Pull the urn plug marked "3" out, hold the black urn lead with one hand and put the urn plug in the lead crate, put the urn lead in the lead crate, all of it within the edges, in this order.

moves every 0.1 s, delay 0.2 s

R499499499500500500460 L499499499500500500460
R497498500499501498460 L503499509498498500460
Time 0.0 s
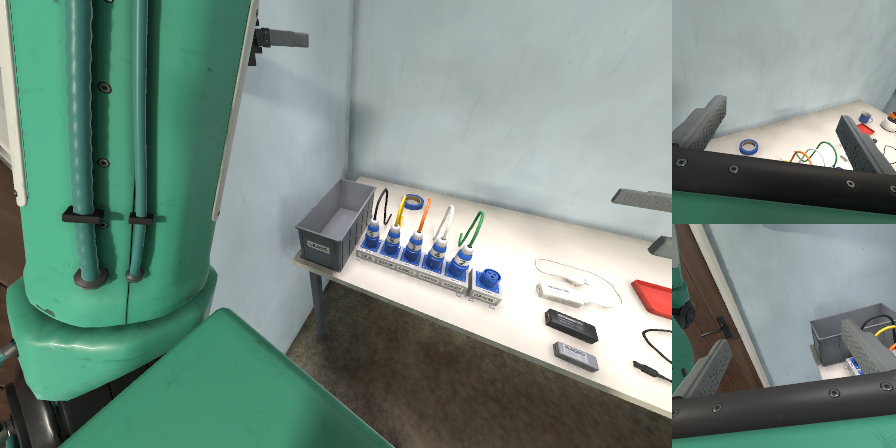C540 R592541304414508550550506586110e629616230 L480502397587507548548500412110e486470300

R493495501497503496460 L509499524495495500460
R489493503495506494475 L514500542492491500479
R487493504493508491500 L516499555490488500500e513515521
R485493505493510490500 L514498562489484500500e513517523
R483493505493510489500 L510498563488481500500e514519523
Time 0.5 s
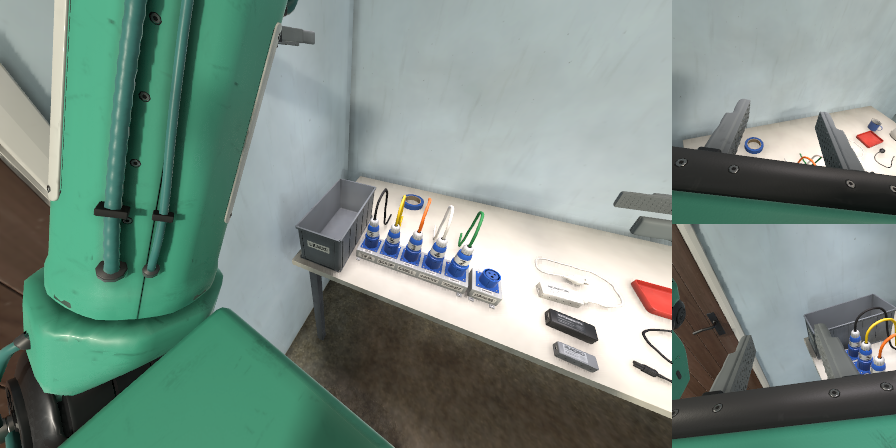C540 R588539305419520555557507582059e633610231 L486503414581514557558490419066e490474306

R483495504493509489500 L508498561488479500500e515522524
R484497505494510489500 L506499561488477501500e516524525
R485499506494510489500 L506500560489474502500e518528526
R485501506494510488500 L507502558490472502500e519532527
R486503507495510488500 L509505555493471501500
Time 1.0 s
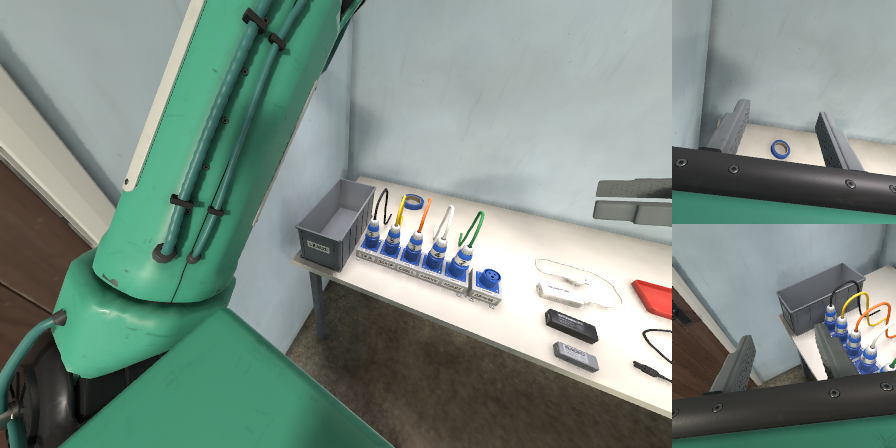C540 R580537308435540565572504570059e639597233 L491503445558529576581477447066e496483316

R487505507496510488500 L509508551496470501500
R488506507496510488500 L509511544500470501500
R490506507497508489500 L510513535504471501500
R492507506498507490500 L510515528507473501500
R494508506499507491500 L510519521510475501500
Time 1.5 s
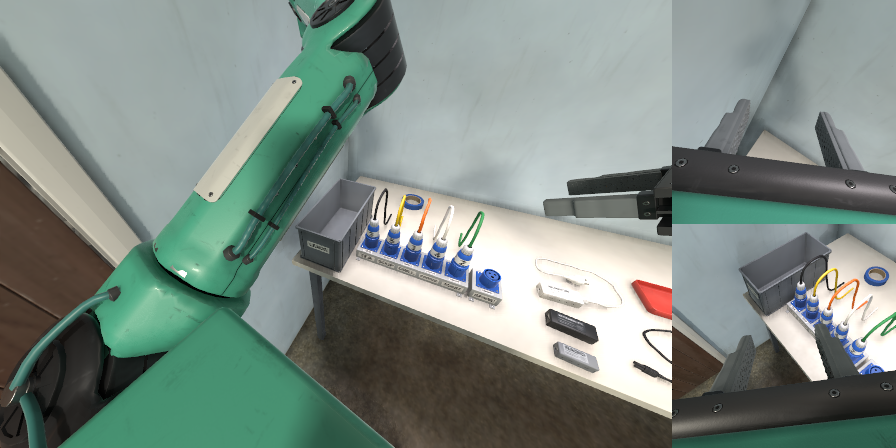C540 R574540313459558570583492555059e642582239 L496508472512539591597476498066e505503330

R495509506499507490500 L510523514514477501500
R495511506499507490500 L513526509517479501500
R496512507499507490500 L518528505522483501500
R498514508500507489500 L523531500526488502500
R500517509501506488500 L529534492529496503500
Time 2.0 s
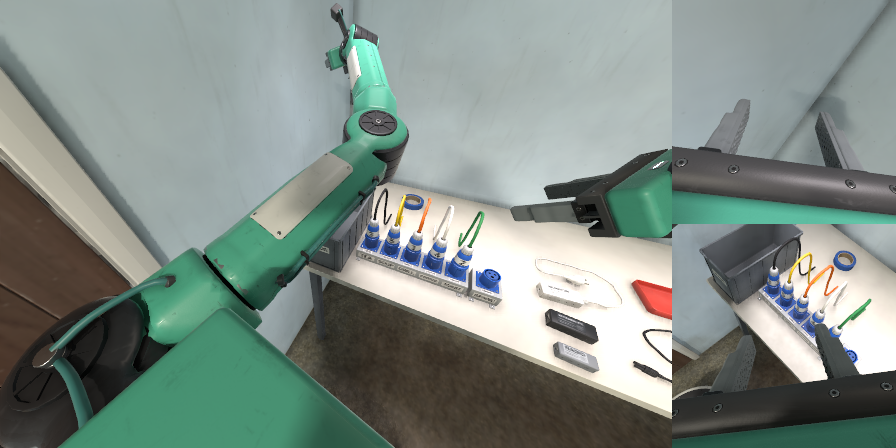C540 R571546317480566573587478544059e641575245 L502520482471517594591474533066e515535340

R502519509501506488500 L533534484529503503500
R505519509501505488500 L534534474528508503500
R507520508502504488500 L531532465526512504500
R509520507502503489500 L528530458522515505500
R511520507502502489500 L526529452520516505500
